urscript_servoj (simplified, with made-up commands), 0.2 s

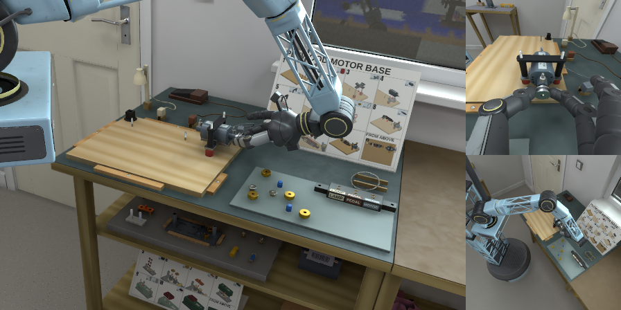R joints -16 72 -17 76 -124 -94 108, 653 255 66, -64 62 -46, 70 72 0, 21, tips 0 -25 175, 30 95 176, 0 19 177, -30 95 176. Torso joints 599. Base. Camera 206 -774 615, 33 81 -48, 94 -33 8
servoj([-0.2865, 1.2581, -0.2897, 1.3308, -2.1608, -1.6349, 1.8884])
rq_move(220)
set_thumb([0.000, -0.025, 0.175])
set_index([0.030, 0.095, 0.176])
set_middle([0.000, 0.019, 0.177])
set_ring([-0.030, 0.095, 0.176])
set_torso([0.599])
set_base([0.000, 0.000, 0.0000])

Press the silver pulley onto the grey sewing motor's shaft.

servoj([-0.2803, 1.2669, -0.2912, 1.3135, -2.1632, -1.6447, 1.8928])
rq_move(245)
set_thumb([0.000, 0.003, 0.163])
set_index([0.030, 0.094, 0.176])
set_middle([0.000, -0.023, 0.153])
set_ring([-0.030, 0.094, 0.176])
set_base([0.000, 0.000, 0.0007])
